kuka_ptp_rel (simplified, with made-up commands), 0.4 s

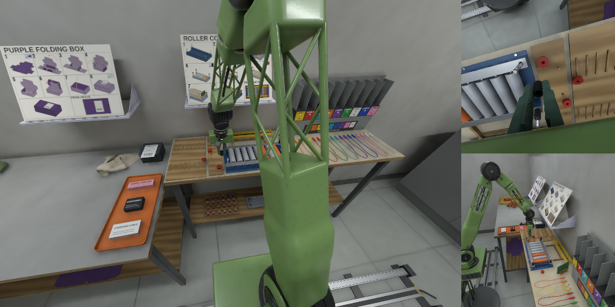R joints -14 23 126 1 31 13, 630 139 86, 1 1 -100, 0 100 1, 17. Torso joints 553. Base. Camera 23 182 627, 74 -11 -66, -15 -99 0

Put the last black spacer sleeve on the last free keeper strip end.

PTP_REL {A1 1.49, A2 -4.22, A3 2.26, A4 -0.02, A5 1.97, A6 -1.46}
GRIP(9.2)
